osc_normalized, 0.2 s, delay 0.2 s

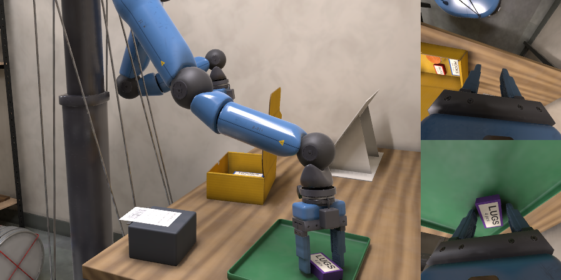R 575 -480 22, 10 -18 -98, 89 45 0, 66. L 300 233 163, 17 -2 -98, 14 99 1, 44. Base. Camera 464 -1290 454, -14 96 -23, 99 14 1

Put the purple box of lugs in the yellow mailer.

[-0.001, -0.001, 0.003, 0.003, -0.003, 0.000, -0.28, 0.000, 0.000, 0.000, 0.000, 0.000, 0.000, 0.07, 0.000, 0.000, 0.000]
